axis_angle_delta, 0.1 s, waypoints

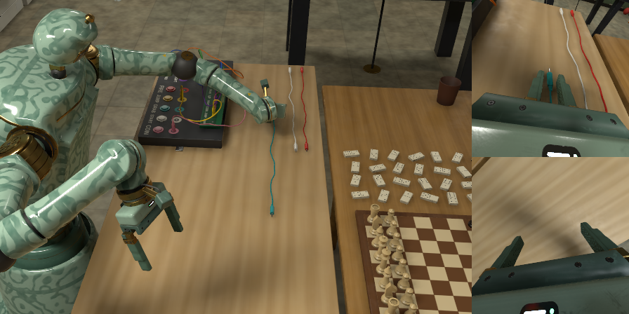R 489 -444 992, 32 -13 -94, -38 -92 -1, 110. L 709 432 782, 14 85 -50, 99 -16 1, 25. Base. Camera 693 -1248 1840, -5 80 -60, 100 7 1

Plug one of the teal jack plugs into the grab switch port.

right position: 0.0 0.0 0.0; rotation: 0.40 0.91 0.10 0.3
left position: 0.1 0.4 -0.8; rotation: -0.89 0.28 0.35 0.7
base: 0.0 0.0 0.0
